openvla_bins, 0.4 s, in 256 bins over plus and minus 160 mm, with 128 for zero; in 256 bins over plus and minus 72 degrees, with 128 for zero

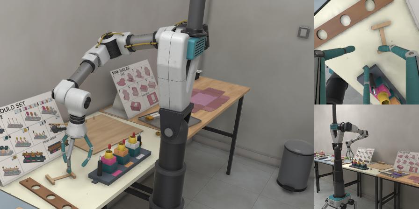R -338 243 1560, -17 89 42, 14 -40 91, 68, tips 0 -40 199, 35 20 200, -35 21 200. Base. Camera 1705, 9 -93 -35

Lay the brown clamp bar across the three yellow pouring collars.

79 170 98 131 128 133 99 128 128 128 128 128 128 128 128 128 128 128 128
